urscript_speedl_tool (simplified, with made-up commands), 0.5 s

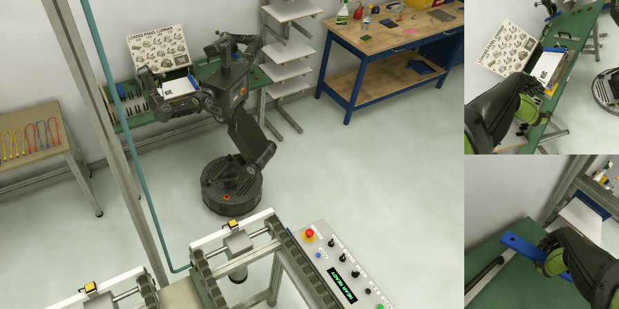R -39 1498 2578, -14 98 16, 72 -1 69, 25, tips 16 27 124, 21 67 125, 4 66 125, -13 65 122, -28 65 109. L -476 1275 1755, 0 100 0, -14 0 -99, 50, tips 15 -15 124, 21 -79 125, 4 -79 125, -12 -80 122, -28 -82 109. Base. Camera 2442, -1 73 68, 100 1 0

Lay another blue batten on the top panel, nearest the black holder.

right: speedl(in_tool([0.020, -0.197, -0.131, 0.16, 0.01, -0.75]), a=5)
right: rq_move(230)
right: set_thumb([0.000, 0.004, -0.002])
right: set_index([0.000, 0.000, 0.000])
right: set_middle([0.000, 0.000, 0.000])
right: set_ring([0.000, 0.000, 0.000])
right: set_little([0.000, 0.000, 0.000])
left: speedl(in_tool([0.000, 0.001, 0.000, 0.00, 0.00, 0.00]), a=5)
left: rq_move(124)
left: set_thumb([0.000, 0.000, 0.000])
left: set_index([0.000, 0.000, 0.000])
left: set_middle([0.000, 0.000, 0.000])
left: set_ring([0.000, 0.000, 0.000])
left: set_little([0.000, 0.000, 0.000])
set_base([0.000, 0.000, 0.000])
